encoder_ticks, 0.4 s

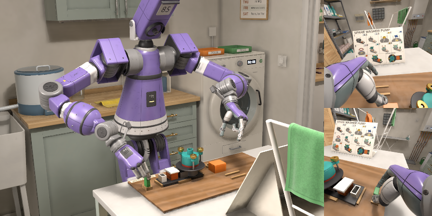R joints 48 72 -67 105 60 -25 52, 438 -250 65, 2 47 -88, 100 -3 0, 9, tips 15 29 124, 15 61 125, 7 44 72, -10 41 64. L joints 58 50 -60 117 37 -64 86, 486 110 165, 11 -46 -88, -97 -23 0, 45, tips 15 -6 125, 15 -88 126, 6 -44 74, -10 -40 66. Torso joints 535. Base. Camera 1665 -889 665, -84 49 -24, 51 86 -3
2592,2863,1284,3248,2733,1767,2640,9,15,29,124,15,61,125,7,44,72,-10,41,64,2709,2619,1370,3375,2468,1320,3023,45,15,-6,125,15,-88,126,6,-44,74,-10,-40,66,535,0,0,2048

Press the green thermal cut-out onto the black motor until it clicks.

2623,2894,1310,3307,2756,1709,2656,0,16,40,121,17,52,122,7,44,68,-10,41,60,2709,2619,1370,3375,2468,1320,3023,45,15,-6,125,15,-88,126,6,-44,74,-10,-40,66,536,0,0,2048
